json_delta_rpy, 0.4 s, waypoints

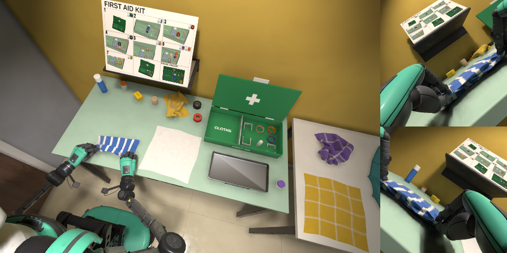R 474 -94 30, 70 26 -67, 63 23 74, 0, tips 15 39 125, 23 50 126, 4 49 126, -12 47 122, -28 49 109. L 467 83 30, 70 -25 -67, -63 23 -74, 0, tips 15 -41 125, 22 -53 126, 2 -47 125, -12 -47 122, -27 -48 110. Base. Camera 195 -456 1019, 48 7 -87, 23 -97 5

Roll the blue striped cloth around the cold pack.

{"right": {"position": {"x": -12.2, "y": -1.8, "z": -1.9}, "rotation": {"roll": -0.4, "pitch": 1.0, "yaw": 0.0}, "grip": 0.09, "thumb": {"thumb_x": 0.1, "thumb_y": -7.6, "thumb_z": -0.2}, "index": {"index_x": -1.4, "index_y": 11.6, "index_z": 0.1}, "middle": {"middle_x": 0.0, "middle_y": 12.2, "middle_z": -0.6}, "ring": {"ring_x": -0.2, "ring_y": 14.5, "ring_z": -0.1}, "little": {"little_x": -0.2, "little_y": 17.4, "little_z": 1.2}}, "left": {"position": {"x": -11.2, "y": 1.8, "z": -1.6}, "rotation": {"roll": 0.1, "pitch": 1.3, "yaw": 0.0}, "grip": 0.08, "thumb": {"thumb_x": -0.3, "thumb_y": 8.9, "thumb_z": 0.0}, "index": {"index_x": -1.2, "index_y": -8.5, "index_z": -0.9}, "middle": {"middle_x": 2.3, "middle_y": -13.6, "middle_z": 0.4}, "ring": {"ring_x": -0.2, "ring_y": -14.7, "ring_z": 0.2}, "little": {"little_x": -1.7, "little_y": -14.4, "little_z": 0.9}}}
